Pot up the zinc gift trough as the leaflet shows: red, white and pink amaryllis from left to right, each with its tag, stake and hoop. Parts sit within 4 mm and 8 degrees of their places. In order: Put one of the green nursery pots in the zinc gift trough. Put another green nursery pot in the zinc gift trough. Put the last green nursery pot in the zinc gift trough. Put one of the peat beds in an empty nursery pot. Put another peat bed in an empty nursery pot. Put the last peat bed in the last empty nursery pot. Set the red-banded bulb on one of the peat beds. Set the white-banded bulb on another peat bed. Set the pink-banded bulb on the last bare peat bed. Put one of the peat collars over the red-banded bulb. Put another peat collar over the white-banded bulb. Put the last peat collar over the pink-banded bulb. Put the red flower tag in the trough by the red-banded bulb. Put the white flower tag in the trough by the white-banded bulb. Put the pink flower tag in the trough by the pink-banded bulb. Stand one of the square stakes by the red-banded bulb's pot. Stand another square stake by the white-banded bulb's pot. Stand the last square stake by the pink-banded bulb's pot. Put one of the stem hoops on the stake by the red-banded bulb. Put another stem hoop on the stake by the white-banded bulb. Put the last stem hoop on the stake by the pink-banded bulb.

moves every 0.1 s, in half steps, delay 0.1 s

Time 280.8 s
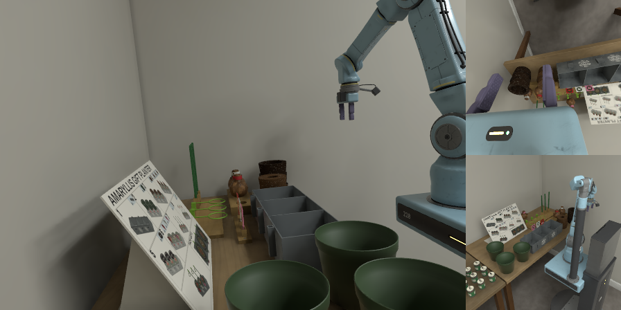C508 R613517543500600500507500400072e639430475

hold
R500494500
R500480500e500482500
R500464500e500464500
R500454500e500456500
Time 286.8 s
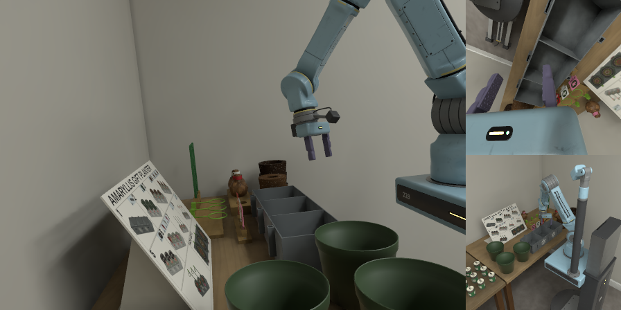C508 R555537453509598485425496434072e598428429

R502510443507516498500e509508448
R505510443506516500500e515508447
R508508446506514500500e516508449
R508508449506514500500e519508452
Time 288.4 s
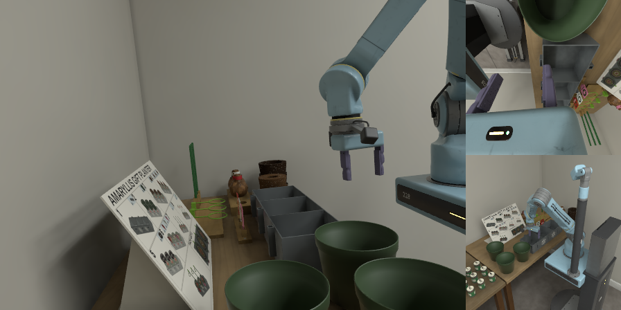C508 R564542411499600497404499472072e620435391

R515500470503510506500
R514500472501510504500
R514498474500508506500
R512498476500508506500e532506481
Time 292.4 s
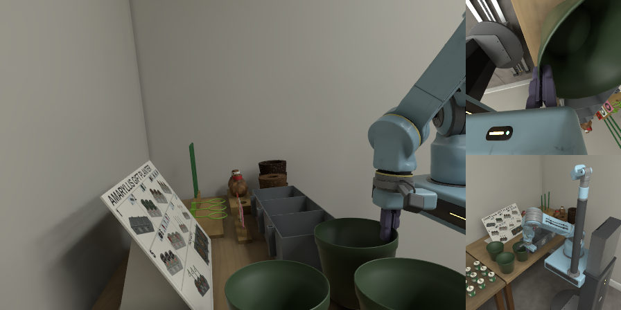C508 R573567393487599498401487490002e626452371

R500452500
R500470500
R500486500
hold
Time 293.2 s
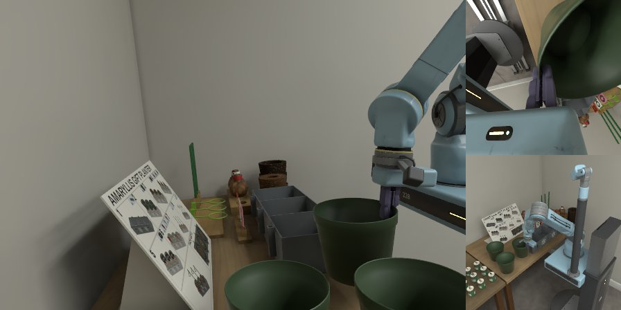C508 R573557394487599499401487491002e630446375

R497456506
R493440513
R485430533
R477426553e506458548
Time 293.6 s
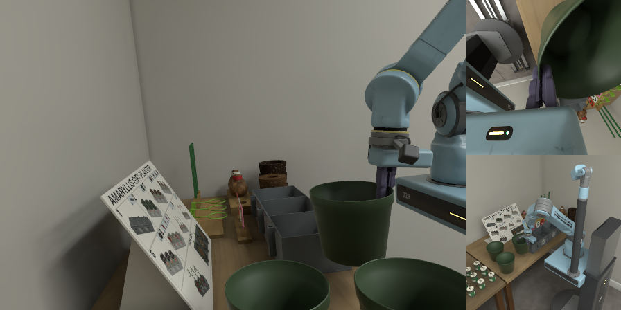C508 R571545397487599499401487490002e634438383

R471438572e488464550
R466456587
R464474597
R464486599
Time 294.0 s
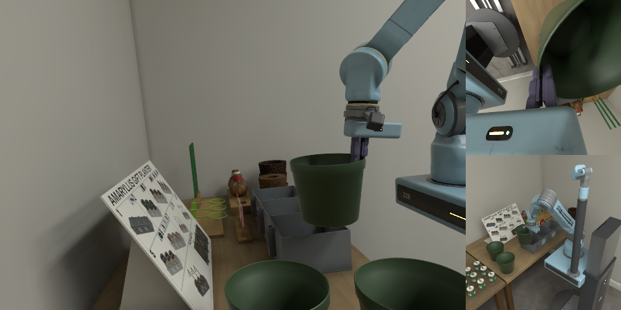C508 R564535416487599498401487490002e628430394

R470496599
R470502599
R472504604
R473504605e434502550
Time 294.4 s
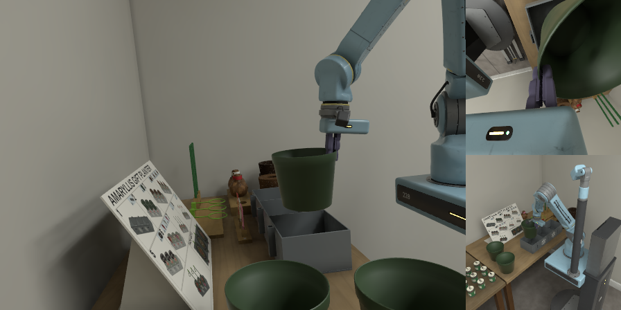C508 R558535438487599498401487490002e614428406

R479502602e440506547
R481502602
R481504605
R484504605
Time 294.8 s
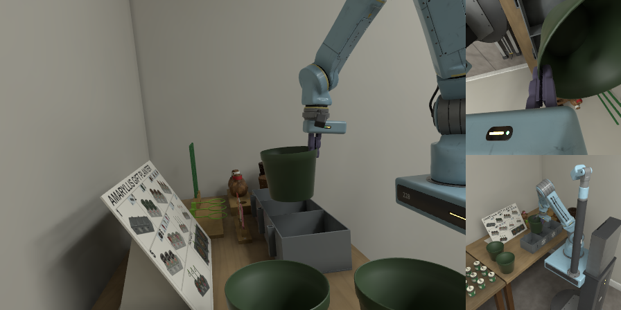C508 R553535461487599498401487490002e601429418

R489504603
R490502605
R491504606
R496506605e456520566
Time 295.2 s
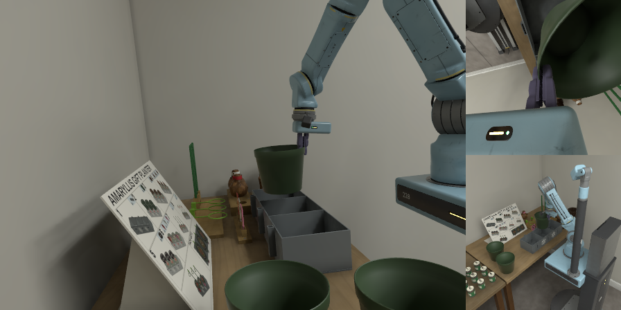C508 R551536484487599498401487490002e591432433

R500508603499502501500e456524566
R500512603e458526571
R501516591500500500500
R504518568
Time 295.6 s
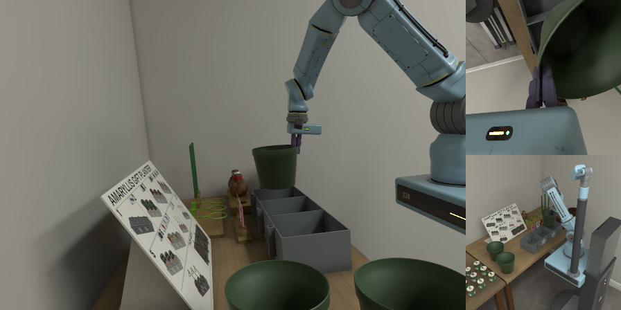C508 R551539506487599498401487491002e582437448

R502518541
R500516523
R500508508
hold
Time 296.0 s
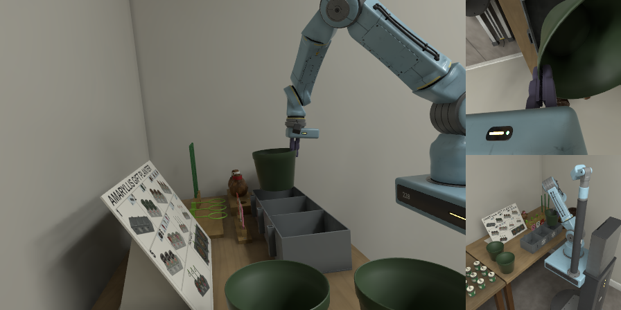C508 R552542512487599498401487491002e579440454

R500500500
R500500500
R500502500
R500508500
R497522500
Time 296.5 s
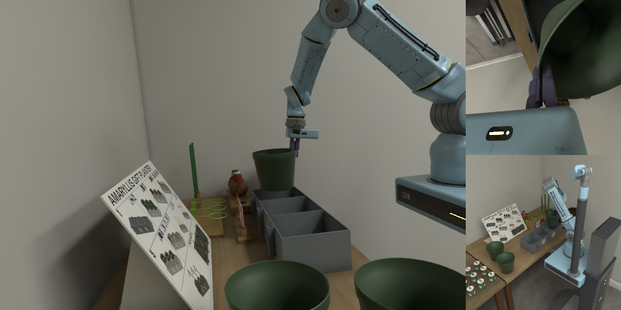C508 R552543512487599498401487491002e579441454

R497544500
R500564500
R500576500
R500582500
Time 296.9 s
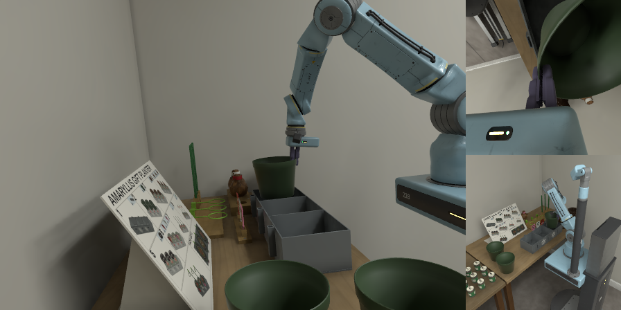C508 R551553512487599498401487491002e573447458

R500568500e468542522
R500552500e475534514
R500534500e485524510
R500524500500500500511
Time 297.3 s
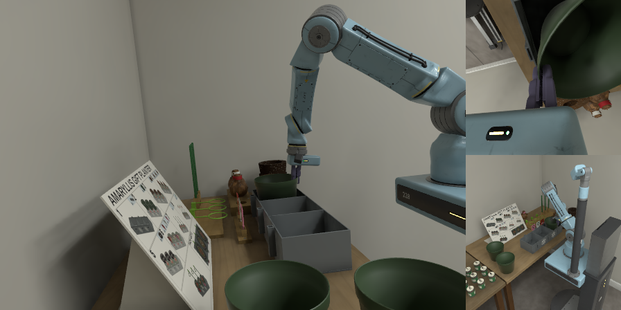C508 R551567512487599498401487491002e567455462

hold
R500502500
hold
hold
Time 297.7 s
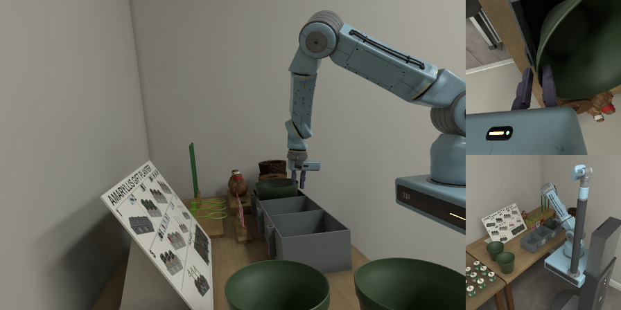C508 R551570512487599498401487491017e567456463

hold
R496490499
R493478499
R497462494
R503450486500500500507
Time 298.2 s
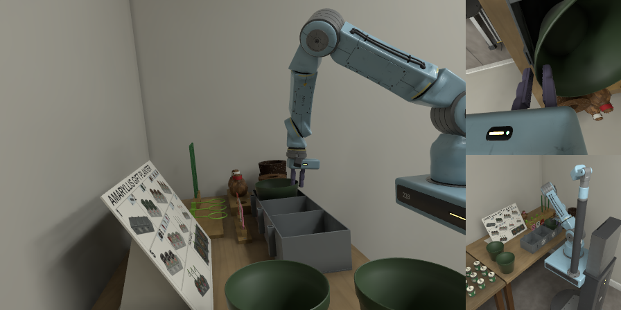C508 R550566512487599498401487491017e569453460

R502454458
R501466428
R500478405
R502484395
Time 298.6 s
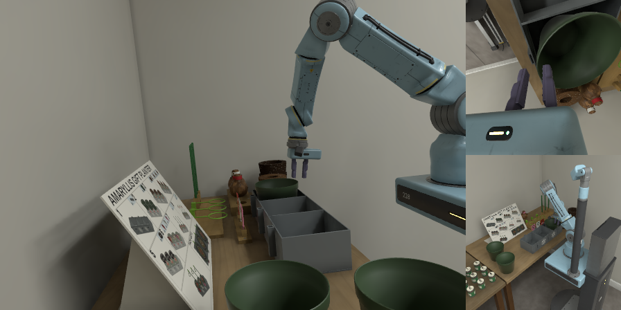C508 R550557500487599498401487491024e575445448

R503490391e527476418
R503494388
R504494390
R507494392
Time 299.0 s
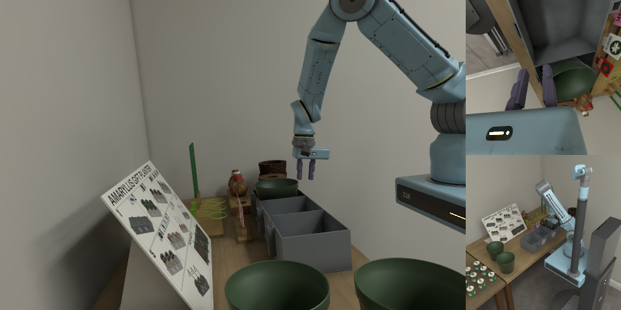C508 R551555476487599498401487491024e582440431

R507494392
R510496390
R511496391
R511494391e553496423
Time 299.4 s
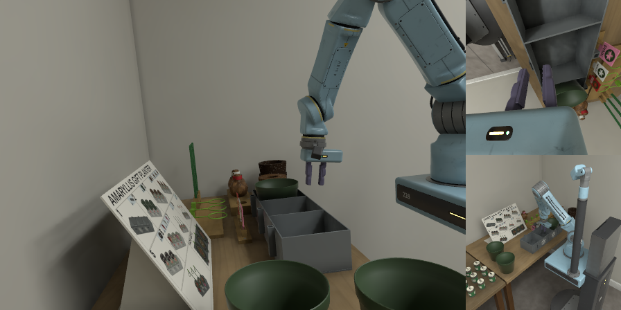C508 R553554452487599498401487491024e591437415

R514494391
R517496388
R516496392500500500500
R517494394
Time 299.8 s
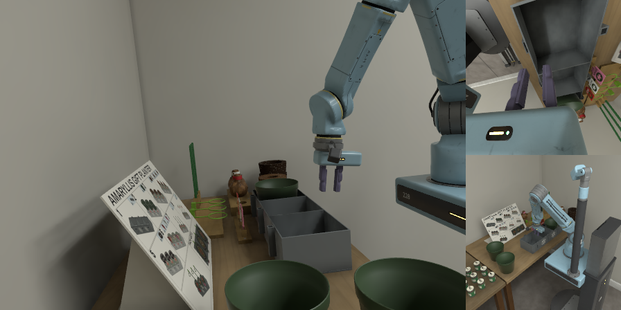C508 R556553431487599498401487491024e601437403

R521494392
R521494392
R520496394e569520438
R523496394e569522441
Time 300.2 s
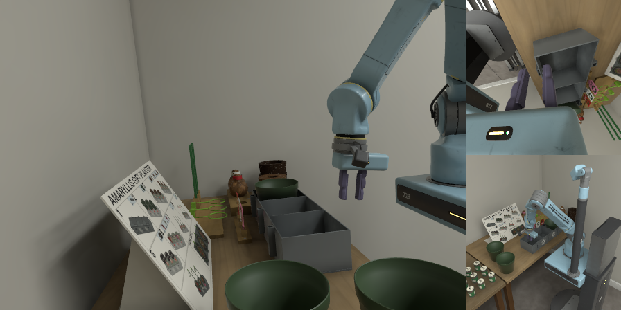C508 R560552405487599498401487491024e619440386

R527494392e569522447
R527494395e566524455
R528496394
R530498395
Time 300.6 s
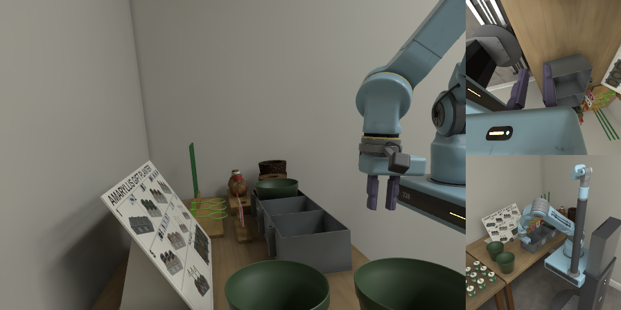C508 R566551381487599498401487491024e634445375

R531500396500500500500
R530502401
R527508412
R522512429
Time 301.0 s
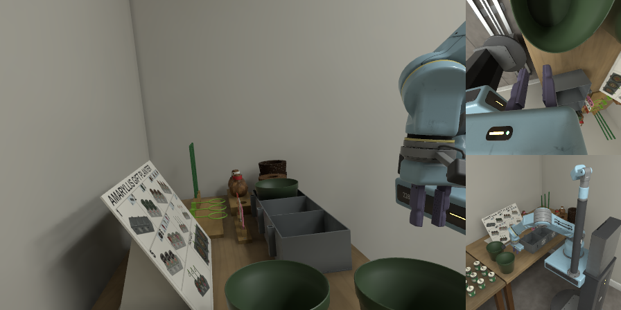C508 R573551359487599499401487491024e645452368

R515516453
R510516476
R504510490
hold
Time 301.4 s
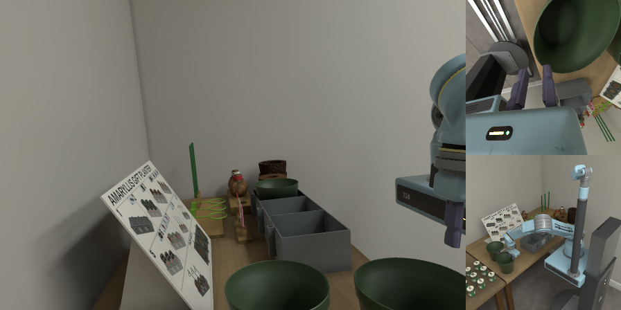C508 R576554350487599499401487491024e647456365

hold
hold
R499508501
R497520500501500499500
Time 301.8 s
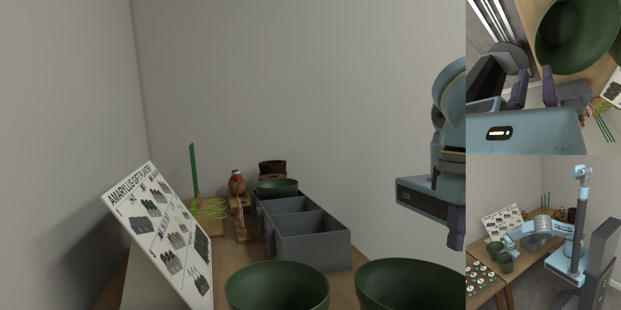C508 R576554350487599498401487491024e647456365

R496538499
R496550499
R500554500e487534479
R501548501e490530482
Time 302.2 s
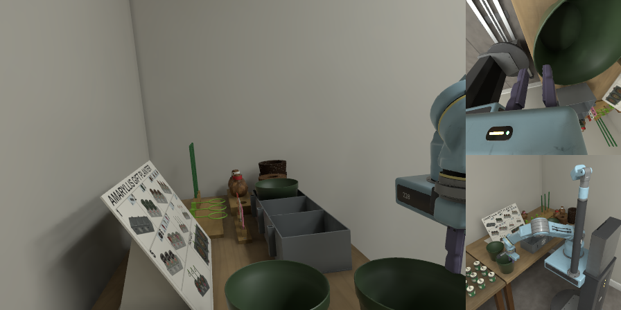C508 R575564350488599499401488491024e644462361

R503538500e493522487
R503524500e496514493
R503510500e500506497
R501502501
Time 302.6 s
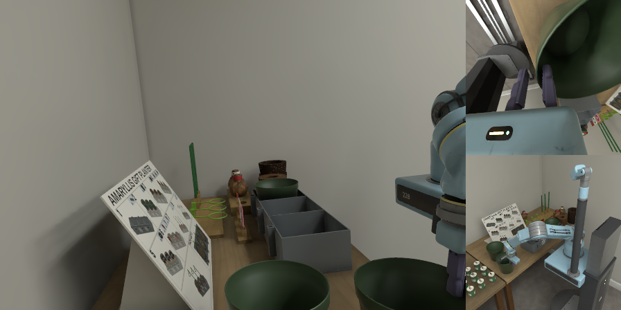C508 R576570350488599499401488491024e643466359

hold
R500500500500500500476
hold
hold
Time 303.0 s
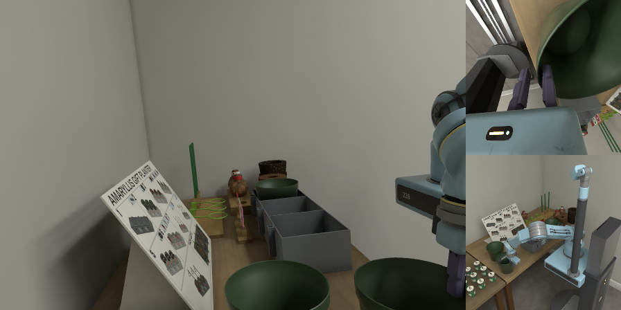C508 R576570350488599499401488491011e643466359

hold
hold
hold
R500498500
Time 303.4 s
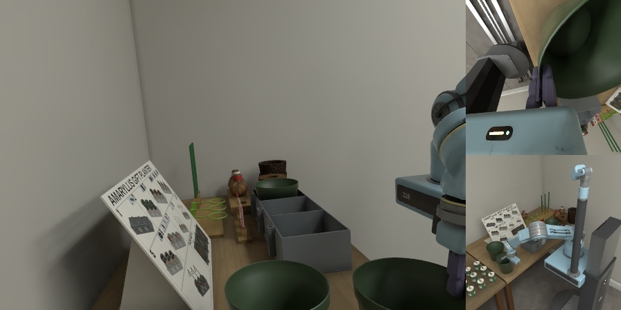C508 R576570350488599499401488491002e643466359

R500490500
R500476500
R500458500
R500446500
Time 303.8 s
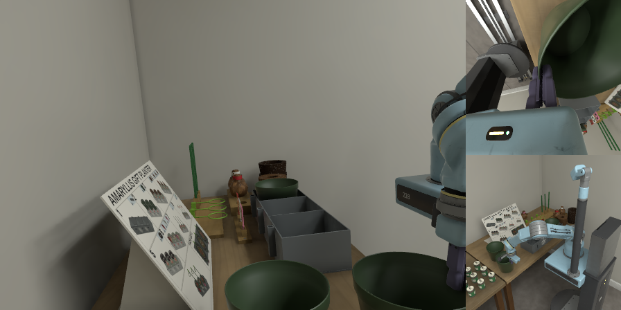C508 R576565350488599499401488491002e644463361

R500454500
R501470499
R499486499
R500494500
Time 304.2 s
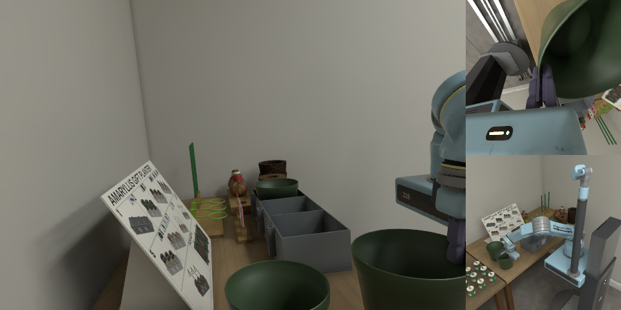C508 R576558350488599499401488491002e646458363

hold
hold
R499492501
R499480504
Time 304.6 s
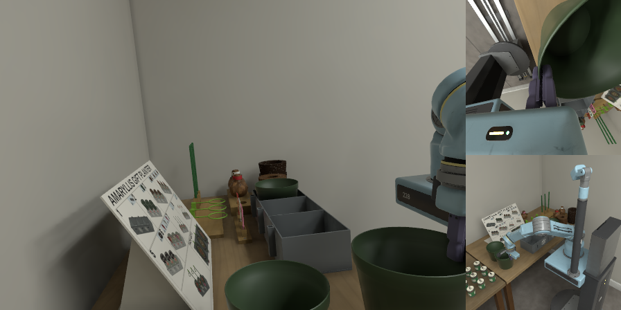C508 R576558350488599499401488491002e646458363

R497462517
R495450531
R489446557
R485454581
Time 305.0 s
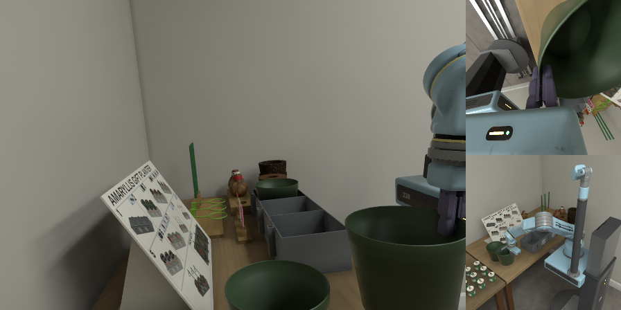C508 R575547357488599499401488491002e646450370

R484466594
R483476598e474458541
R481486602e468462541
R483492603e461464543
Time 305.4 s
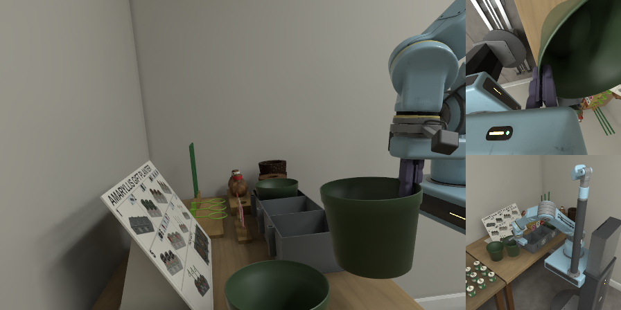C508 R571542378488599499401488491002e640439380

R483494603e457466547
R483494603e454470550
R481496602e454472550
R481496605e450474552
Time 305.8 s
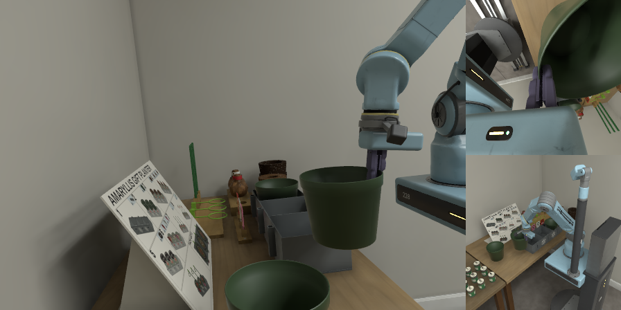C508 R567540401488599499401488491002e630432391

R481494602e451478553
R481494602e453480554
R483496603e453484554
R481496602499500501500e454488556
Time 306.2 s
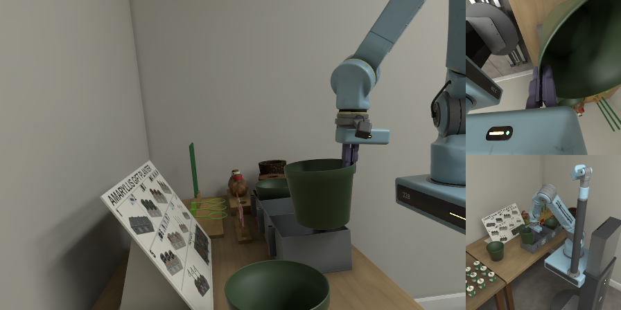C508 R564539421488599499401488491002e622429400

R483496603e454490556
R483494603e454492556
R483496601
R483498601
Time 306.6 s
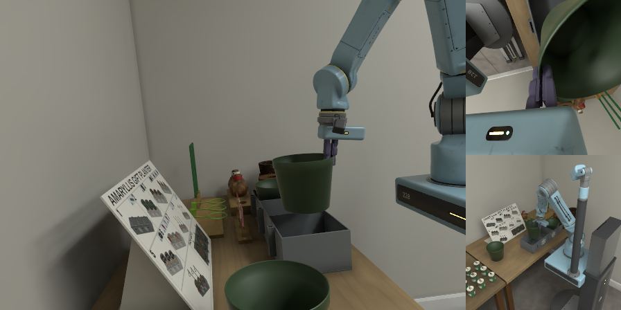C508 R560538446487599498401487491002e609426416

R481500602
R481502599
R485508584
R490514568
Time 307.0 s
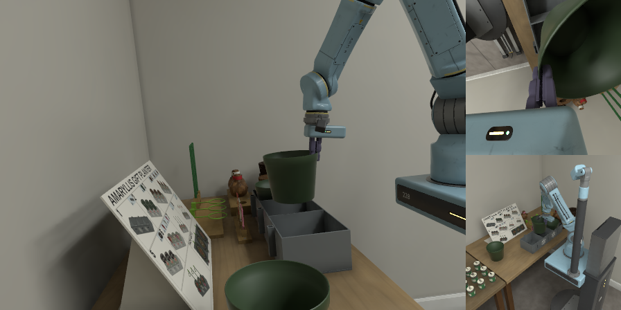C508 R556539465487599498401487491002e601427425

R493516544
R496514521
R499508507501500501500
hold
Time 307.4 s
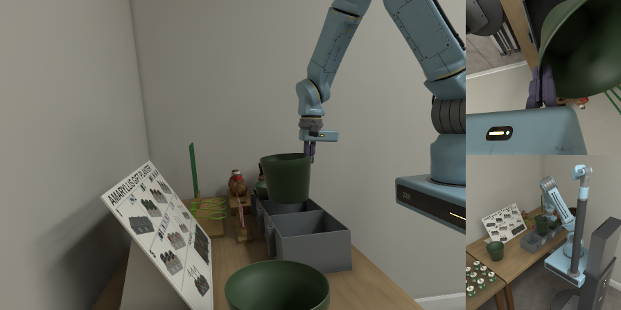C508 R555542474487599498401487491002e594430432

hold
R500508500
R497522500
R497544500
